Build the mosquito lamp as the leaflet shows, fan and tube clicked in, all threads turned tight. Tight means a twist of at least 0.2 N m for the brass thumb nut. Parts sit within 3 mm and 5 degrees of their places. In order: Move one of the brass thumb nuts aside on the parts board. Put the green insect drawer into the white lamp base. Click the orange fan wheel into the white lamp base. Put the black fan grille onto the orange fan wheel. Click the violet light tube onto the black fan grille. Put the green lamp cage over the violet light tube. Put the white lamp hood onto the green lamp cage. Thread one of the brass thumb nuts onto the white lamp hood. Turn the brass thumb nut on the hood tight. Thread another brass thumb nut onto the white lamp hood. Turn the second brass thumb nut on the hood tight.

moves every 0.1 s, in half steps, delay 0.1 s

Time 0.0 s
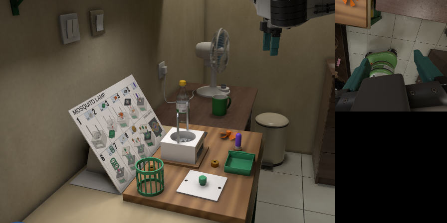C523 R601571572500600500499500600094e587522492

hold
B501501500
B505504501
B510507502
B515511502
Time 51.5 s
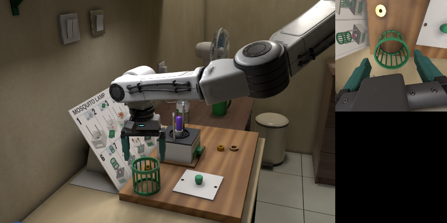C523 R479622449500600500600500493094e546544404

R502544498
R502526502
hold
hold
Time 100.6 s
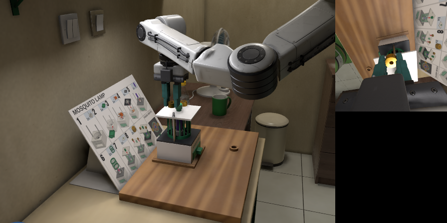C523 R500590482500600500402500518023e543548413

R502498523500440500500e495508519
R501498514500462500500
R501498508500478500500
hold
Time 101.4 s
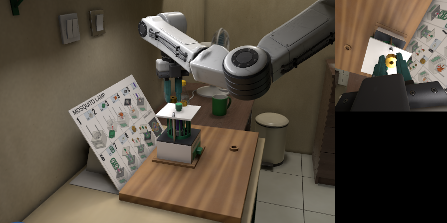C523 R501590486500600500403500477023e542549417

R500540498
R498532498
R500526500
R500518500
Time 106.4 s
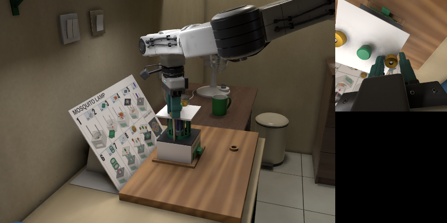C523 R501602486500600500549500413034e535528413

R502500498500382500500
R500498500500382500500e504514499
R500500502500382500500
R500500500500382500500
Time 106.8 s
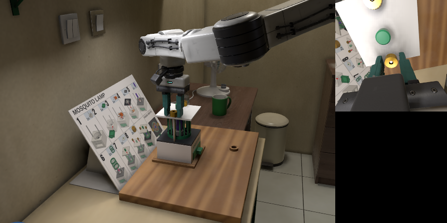C523 R501602486500600500596500472034e536530412

R502498500500382500500e506518499
R502498500500382500500
R500500502500384500500e506520503
R500500500500382500500
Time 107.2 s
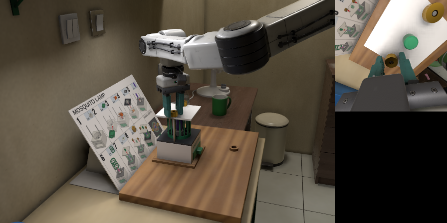C523 R501602486500600500577500564034e538536412

R500498500500382500500e506518501
R502500500500382498500
R500498500500382500500
R500500500500382500500e509526504
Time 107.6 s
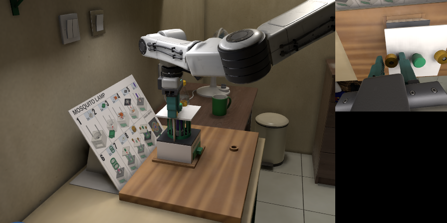C523 R501602486500600500511500599034e539539413

R500498500500382500500
R500498500500382500500
R502500500500390500480e511526506
R500500500500432500500
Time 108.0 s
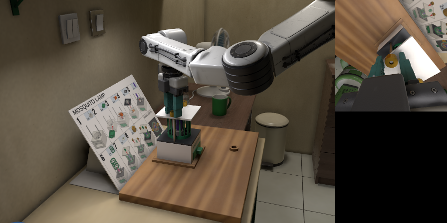C523 R501602486500600500425500566034e542547414

R500500498500476500500
R500500500500496500500
hold
hold
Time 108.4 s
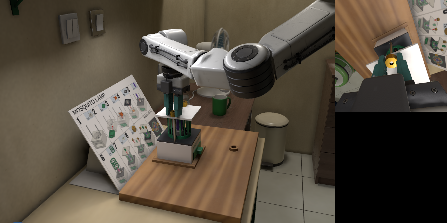C523 R501602486500600500418500557024e542547414

R500498500500508500500
R500498500500550500500
R500498500500596500500e489474494
R500498500500618500500
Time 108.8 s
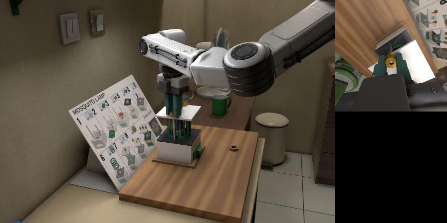C523 R501602486500600500435500576023e542547414

R500500500500620500500e487468496
R502500500500620500500
R502500500500622500500
R502500500500622500500e490472498
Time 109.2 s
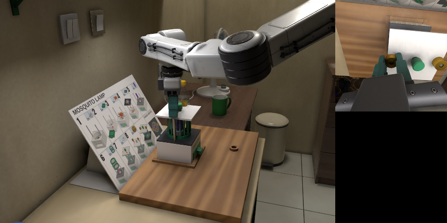C523 R501602486500600500529500596023e539539413

R500500500500622500500
R500500500500622500500
R500500500500620500500e492476499
R500500498500620500500
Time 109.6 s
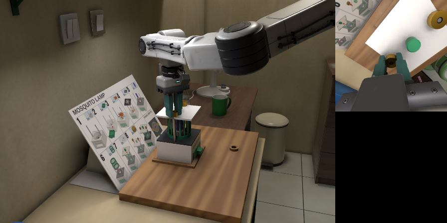C523 R501602486500600500588500547023e538535413

R500500498500622500500
R500500498500622500500e494478499
R500500500500622500500
R500500500500620500500
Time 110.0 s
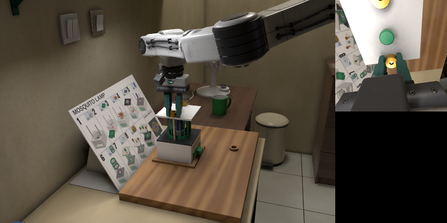C523 R501602486500600499587500450023e536529413

R500500500500620500500e496482499
R498500500500622500500
R498500500500622500500e496482499
R498500500500622500500
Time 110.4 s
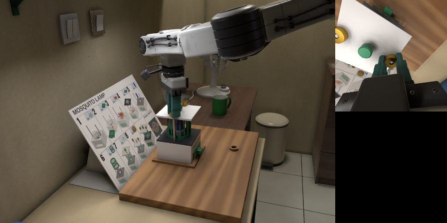C523 R501602486500600500526500403023e535527413

R498500500500622500500e496484501
R500500500500620500500
R500500500500612500511
R500500500500572500500
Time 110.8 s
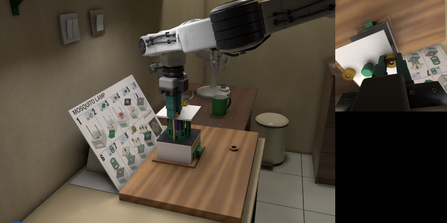C523 R501602486500600500442500419023e534523413

R500500500500528500500
hold
hold
R500498500
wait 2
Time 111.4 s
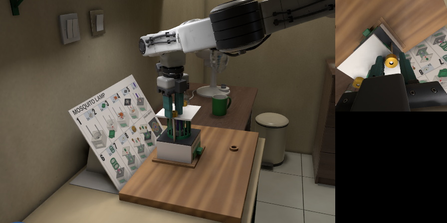C523 R501602486500600500425500434034e534523413

hold
R500500500500450500500e500498500
R500500500500400500500
R502500500500380500500e502510500
R502500500500378500500
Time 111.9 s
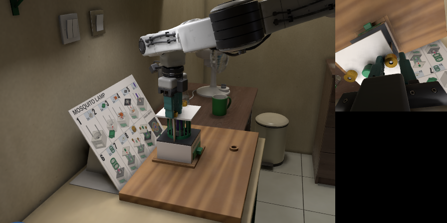C523 R501602486500600500453500412034e534524413

R500498500500378500500e502512500
R500498500500380500500
R500498500500380500500e504514499
R500500500500378500500
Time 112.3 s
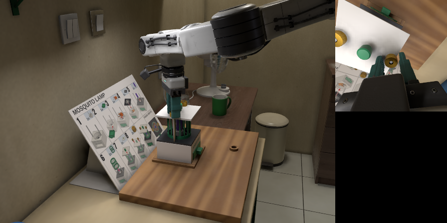C523 R501602486500600500540500408034e535527412

R500500500500378500500e504516501
R500500500500378500500
R500498500500380500500e504516501
R502500500500380500500
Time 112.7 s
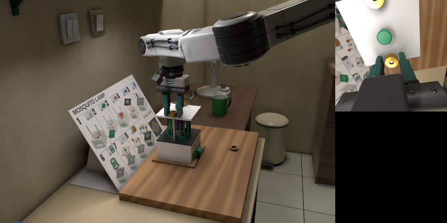C523 R501602486500600500599500486034e536531412

R502500500500378500500e506520501
R502500500500378500500
R500498502500380500500e506520503
R500500500500380498500
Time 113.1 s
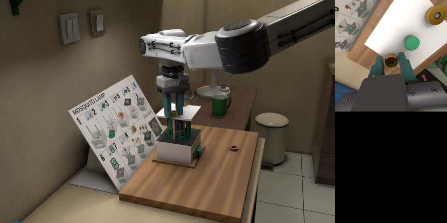C523 R501602486500600500580500560034e538535412

R500500500500378500500
R500500500500378500500e508524503
R500498500500378500500
R500498500500388500480
